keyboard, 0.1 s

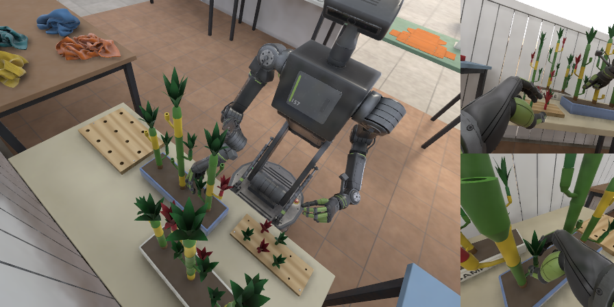R -16 736 390, -4 80 -60, -100 -6 0, 29, tips 15 25 124, 24 68 125, 7 69 125, -10 41 62, -21 39 57. L 405 798 370, -94 35 4, 24 56 79, 28, tips 14 -25 125, 24 -68 125, 6 -69 125, -10 -41 66, -21 -40 59. Base. Camera 872, 10 79 61, 99 -13 0

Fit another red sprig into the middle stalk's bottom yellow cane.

R> x1 little 1 -1 1
